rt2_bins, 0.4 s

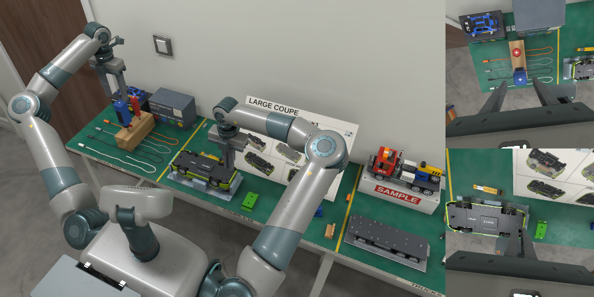R 520 4 932, -1 -1 -100, 0 -100 1, 8. L 569 516 1062, -1 0 -100, 2 -100 0, 70. Base. Camera -214 -372 1880, 61 33 -72, 44 -90 -4

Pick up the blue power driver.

0 128 128 127 128 128 128 243 128 127 128 128 128 128 115 128 128 128
